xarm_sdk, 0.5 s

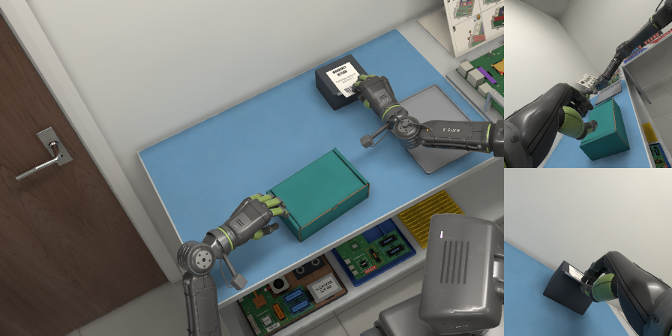R 737 -158 937, 75 4 -66, 66 4 75, 0, tips 15 39 124, 21 53 125, 4 54 125, -13 51 122, -28 51 110. L 423 209 1022, 19 -61 -77, -24 73 -64, 21, tips 15 -29 124, 21 -65 125, 4 -64 125, -12 -65 122, -27 -67 109. Base. Camera -217 365 2231, 55 -11 -83, -38 -92 -13
right.set_servo_cartesian([737.5, -158.4, 936.6, 131.1, 0.4, 93.3])
right.set_gripper_position(0)
right.move_thumb(15.0, 39.4, 123.9)
right.move_index(21.0, 52.7, 124.6)
right.move_middle(3.8, 53.9, 125.2)
right.move_ring(-12.5, 50.9, 122.1)
right.move_little(-28.1, 51.0, 109.6)
left.set_servo_cartesian([423.2, 208.6, 1021.9, -140.1, -0.1, -162.2])
left.set_gripper_position(184)
left.move_thumb(15.0, -28.9, 124.2)
left.move_index(21.0, -65.0, 125.4)
left.move_middle(4.2, -64.4, 125.0)
left.move_ring(-12.3, -65.4, 121.7)
left.move_little(-27.4, -67.1, 109.4)
base.move(0.0, 0.0, 0.0)

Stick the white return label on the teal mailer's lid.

right.set_servo_cartesian([739.3, -158.7, 994.1, 132.1, 0.2, 93.2])
right.move_thumb(16.2, 50.5, 120.4)
right.move_index(20.4, 47.5, 122.7)
right.move_middle(4.2, 50.5, 123.8)
right.move_ring(-11.7, 47.3, 120.3)
right.move_little(-28.0, 51.0, 109.6)
left.set_servo_cartesian([423.5, 208.5, 1022.0, -140.1, -0.1, -162.2])
left.set_gripper_position(183)
left.move_thumb(15.0, -28.4, 124.8)
left.move_index(21.0, -65.1, 125.4)
left.move_middle(4.2, -64.2, 125.0)
left.move_ring(-12.4, -65.6, 121.7)
left.move_little(-27.3, -66.9, 109.4)
base.move(0.0, 0.2, 0.0)
